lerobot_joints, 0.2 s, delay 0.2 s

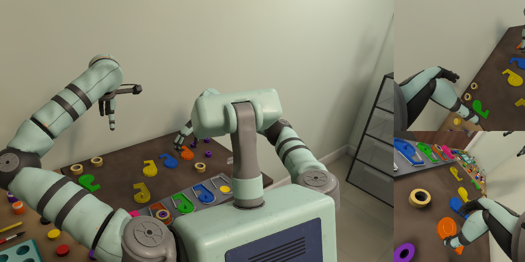R joints 104 48 -63 62 148 -96 -34, 655 -95 42, 0 0 -100, -16 99 0, 61, tips 13 3 104, 18 76 105, 4 76 105. L joints 123 75 -55 103 126 -121 96, 576 204 253, 0 0 -100, -100 0 0, 81, tips 13 10 103, 18 -89 104, 3 -90 105. Torso joints 76. Base. Camera -262 341 689, 78 -40 -49, -43 -90 6
{"right_j1.pos": 104.1, "right_j2.pos": 47.7, "right_j3.pos": -63.0, "right_j4.pos": 61.7, "right_j5.pos": 148.2, "right_j6.pos": -96.4, "right_j7.pos": -33.8, "right_grip.pos": 75, "right_thumb_x.pos": 12.6, "right_thumb_y.pos": 2.5, "right_thumb_z.pos": 104.1, "right_index_x.pos": 17.9, "right_index_y.pos": 75.7, "right_index_z.pos": 105.3, "right_middle_x.pos": 3.9, "right_middle_y.pos": 75.7, "right_middle_z.pos": 104.9, "left_j1.pos": 122.6, "left_j2.pos": 75.4, "left_j3.pos": -55.5, "left_j4.pos": 102.6, "left_j5.pos": 126.1, "left_j6.pos": -120.5, "left_j7.pos": 96.0, "left_grip.pos": 100, "left_thumb_x.pos": 12.7, "left_thumb_y.pos": 10.3, "left_thumb_z.pos": 103.3, "left_index_x.pos": 17.8, "left_index_y.pos": -89.1, "left_index_z.pos": 104.2, "left_middle_x.pos": 3.4, "left_middle_y.pos": -89.6, "left_middle_z.pos": 105.2, "t1.pos": 76.2, "forward.pos": 0.0, "left.pos": 0.0, "turn_left.pos": 0.0}

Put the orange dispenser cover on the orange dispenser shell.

{"right_j1.pos": 101.2, "right_j2.pos": 47.2, "right_j3.pos": -62.5, "right_j4.pos": 62.2, "right_j5.pos": 145.8, "right_j6.pos": -94.1, "right_j7.pos": -35.9, "right_grip.pos": 56, "right_thumb_x.pos": 12.6, "right_thumb_y.pos": 8.5, "right_thumb_z.pos": 104.1, "right_index_x.pos": 17.9, "right_index_y.pos": 65.1, "right_index_z.pos": 105.4, "right_middle_x.pos": 3.9, "right_middle_y.pos": 67.6, "right_middle_z.pos": 104.9, "left_j1.pos": 122.6, "left_j2.pos": 75.4, "left_j3.pos": -55.5, "left_j4.pos": 102.6, "left_j5.pos": 126.1, "left_j6.pos": -120.5, "left_j7.pos": 96.0, "left_grip.pos": 100, "left_thumb_x.pos": 12.7, "left_thumb_y.pos": 10.3, "left_thumb_z.pos": 103.3, "left_index_x.pos": 17.8, "left_index_y.pos": -89.1, "left_index_z.pos": 104.2, "left_middle_x.pos": 3.4, "left_middle_y.pos": -89.6, "left_middle_z.pos": 105.2, "t1.pos": 76.2, "forward.pos": 0.0, "left.pos": 0.0, "turn_left.pos": 0.0}
